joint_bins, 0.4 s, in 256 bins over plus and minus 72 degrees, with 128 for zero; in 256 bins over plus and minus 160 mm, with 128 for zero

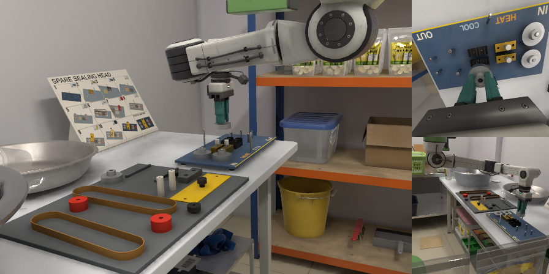R joints 2 81 83 72 -80 -94 -74, 763 -374 109, -1 1 -100, -1 100 1, 23. Torso joints 317. Base. Camera 206 779 348, 46 -86 -23, -88 -47 -4

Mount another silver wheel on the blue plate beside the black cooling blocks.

146 127 128 104 130 133 134 36 129 128 128 128
